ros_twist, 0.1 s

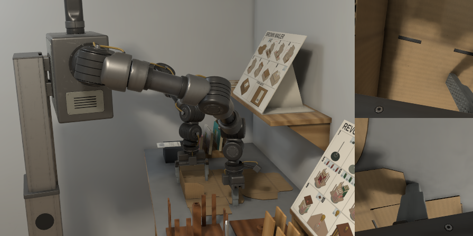R 558 -192 12, 2 -2 -100, -20 -98 1, 0. L 491 89 13, 2 0 -100, 98 -20 2, 110. Base. Camera -110 -1597 711, 30 93 -23, 95 -31 -3

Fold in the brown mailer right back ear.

right_twist: {linear: {x: -0.003, y: 0.002, z: 0.022}, angular: {x: -0.08, y: -0.29, z: -0.01}}
right_gripper: {position: 0.000}
left_twist: {linear: {x: 0.000, y: 0.000, z: 0.000}, angular: {x: 0.00, y: 0.00, z: 0.00}}
left_gripper: {position: 0.110}
cmd_vel: {linear: {x: 0.000, y: 0.000}, angular: {z: 0.00}}
